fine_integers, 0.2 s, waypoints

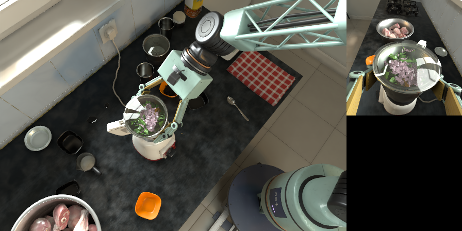R 701 -247 251, 56 43 -71, 61 -79 0, 117. Base. Camera 654 7 966, -5 -36 -93, -100 3 4
70140,-24671,25142,-25497,-8636,-10543,11729,0,0,0

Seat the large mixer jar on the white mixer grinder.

70317,-24409,25042,-25480,-8648,-10599,9718,2,3,-1
